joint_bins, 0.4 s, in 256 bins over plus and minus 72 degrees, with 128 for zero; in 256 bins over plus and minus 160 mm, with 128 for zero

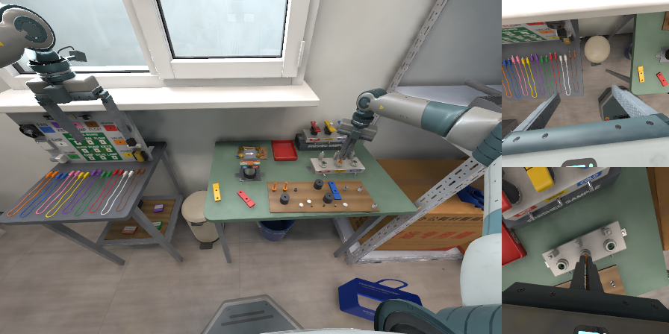R joints 93 57 -99 78 -87 83 -124, 658 -497 86, 0 0 -100, -59 -81 0, 5. L joints 109 53 -92 88 -79 103 -144, 626 394 293, 0 0 -100, 0 -100 0, 128. Torso joints 614. Base. Camera 136 -10 592, 70 -9 -71, -12 -99 0

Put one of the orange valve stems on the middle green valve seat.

127 128 128 128 128 127 128 0 128 128 128 128 128 128 128 255 128 128 128 128
